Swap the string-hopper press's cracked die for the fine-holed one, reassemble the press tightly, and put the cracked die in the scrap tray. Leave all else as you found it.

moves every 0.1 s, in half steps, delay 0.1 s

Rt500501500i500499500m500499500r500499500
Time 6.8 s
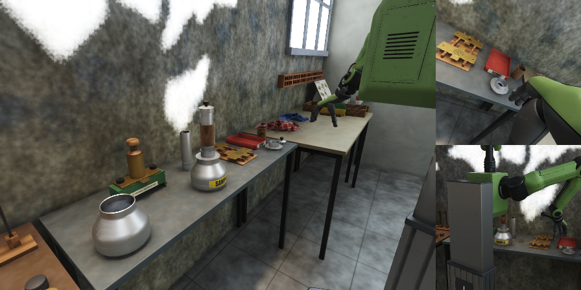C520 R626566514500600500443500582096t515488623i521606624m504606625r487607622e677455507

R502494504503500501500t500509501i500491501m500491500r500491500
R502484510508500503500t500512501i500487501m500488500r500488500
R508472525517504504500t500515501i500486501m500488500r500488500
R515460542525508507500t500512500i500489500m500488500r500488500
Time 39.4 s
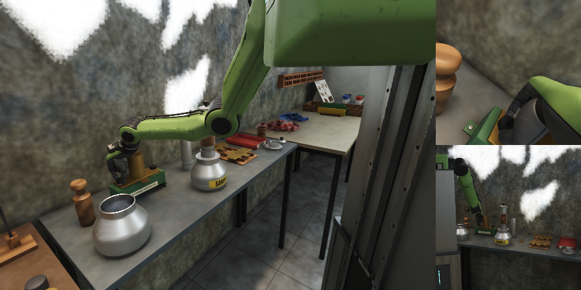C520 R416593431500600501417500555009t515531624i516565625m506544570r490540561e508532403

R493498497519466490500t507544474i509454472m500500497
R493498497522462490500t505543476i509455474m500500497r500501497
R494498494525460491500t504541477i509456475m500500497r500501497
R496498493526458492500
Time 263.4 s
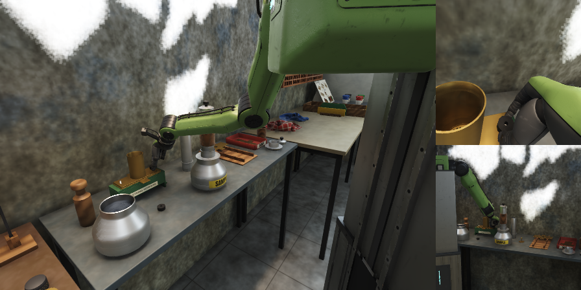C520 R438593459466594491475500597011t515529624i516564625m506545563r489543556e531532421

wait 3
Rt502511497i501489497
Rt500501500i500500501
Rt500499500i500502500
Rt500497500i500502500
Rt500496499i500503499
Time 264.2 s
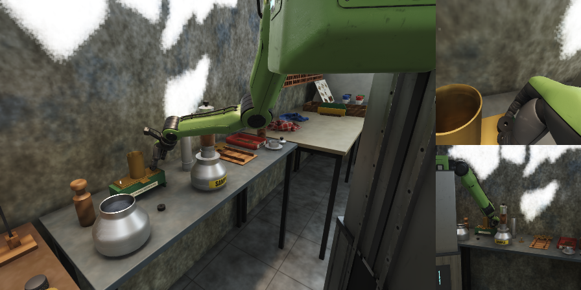C520 R438593459463592491476500597013t515527624i515566626m507545563r489543556e532532421

Rt500493500i500507500m500499503r500499502
Rt500495500i500506500m500499506r500499505
Rm500500506
Rm500500506r501499506
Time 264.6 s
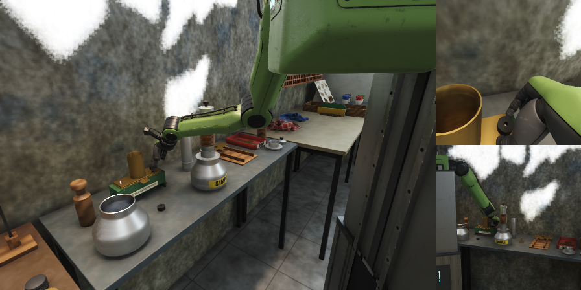C520 R438593459463592491476500597022t515521624i515572626m507544566r489542558e532532421

Rm500500505r501499505
R499500498503498493500r500499505
R494498499506492480500m500500502
R493498500510484467500
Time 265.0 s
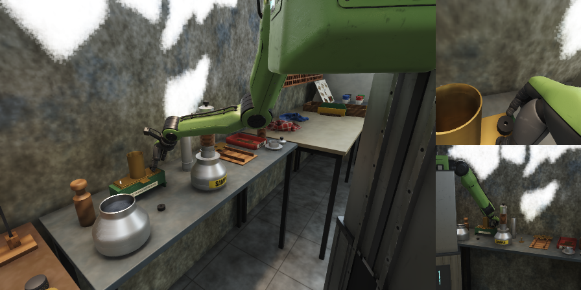C520 R438593459464593491475500597023t514520624i515573626m507544573r490541565e532532421

R492498498512476463500m500500501
R493498497513470465500
R493498497515464469500
R496498498515460471500
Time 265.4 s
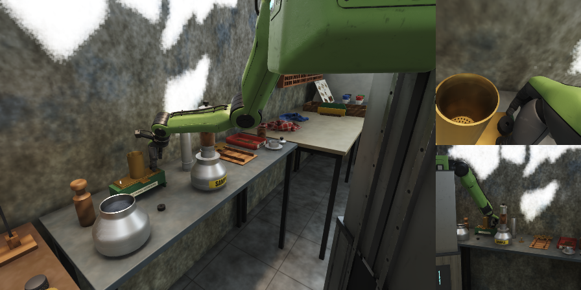C520 R437593459492600496457500590023t515520624i515573626m507544574r490540566e522531419

R496500498515458476500
R497500495516458480500
R497500495517458482500
R498500497516460485500
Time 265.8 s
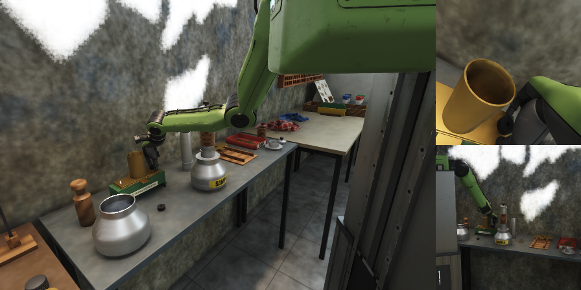C520 R437593458507600506435500576023t515520624i515573626m507544574r490540566e521531418

R498500497516464487500
R499500496511474491500t501507501i500491500
Rt500511501i500488500
R499500498502496499500t500511500i500492500
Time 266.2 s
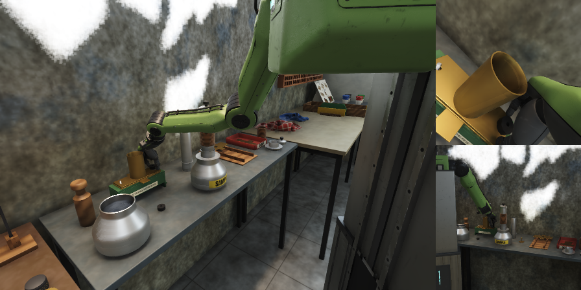C520 R437593458513597519418500557021t515522624i515571626m507544574r490540566e521532418

Rt500505500i500498500
Rt501506498i501491498
Rt502519494i503479493m500500497r500500498
Rt503530488i505468486r500500497
Rt503530488i506469486m500500497
